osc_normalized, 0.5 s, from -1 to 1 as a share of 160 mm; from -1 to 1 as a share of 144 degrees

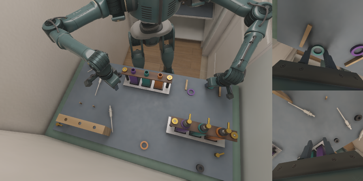R 439 -299 179, 0 0 -100, -78 -63 0, 36. L 475 252 24, -26 3 -97, -12 -99 0, 41. Base. Camera 756 -176 783, -40 -2 -91, 16 98 -9

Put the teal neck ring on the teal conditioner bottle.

[0.000, 0.000, 0.000, 0.000, 0.000, 0.000, 0.34, -0.003, -0.031, 0.288, 0.000, 0.000, 0.000, 0.35, 0.000, 0.000, 0.000]
